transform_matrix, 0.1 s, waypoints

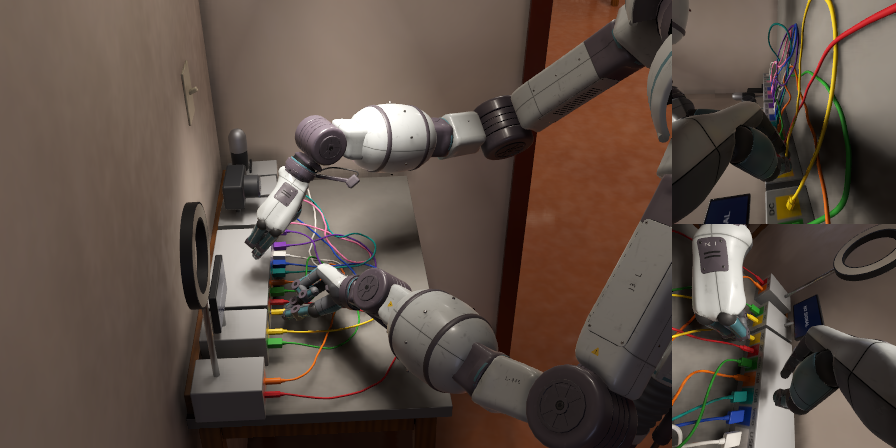R 780 29 126, 46 -12 -88, 24 97 -1, 10, tips 21 36 153, 23 80 155, 9 54 93. L 702 120 43, 81 16 -56, -27 96 -11, 0, tips 21 -48 153, 25 -68 156, 9 -56 79. Base. Camera 327 1274 1084, 19 -80 -57, -98 -21 -4
right matrix: -0.856 0.243 0.457 0.780 0.211 0.970 -0.121 0.029 -0.472 -0.007 -0.881 0.126; gripper: 0.010; thumb: 0.021 0.036 0.153; index: 0.023 0.080 0.155; middle: 0.009 0.054 0.093
left matrix: -0.520 -0.270 0.811 0.702 -0.242 0.956 0.163 0.120 -0.819 -0.112 -0.562 0.043; gripper: 0.000; thumb: 0.021 -0.048 0.153; index: 0.025 -0.068 0.156; middle: 0.009 -0.056 0.079
base: 0.000 0.000 0.000

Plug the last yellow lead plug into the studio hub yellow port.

right matrix: -0.857 0.243 0.455 0.781 0.210 0.970 -0.121 0.029 -0.470 -0.008 -0.882 0.125; gripper: 0.011; thumb: 0.021 0.037 0.153; middle: 0.009 0.055 0.094
left matrix: -0.519 -0.269 0.812 0.713 -0.237 0.957 0.165 0.125 -0.821 -0.106 -0.560 0.042; thumb: 0.024 -0.078 0.141; index: 0.030 -0.037 0.142; middle: 0.009 -0.055 0.078
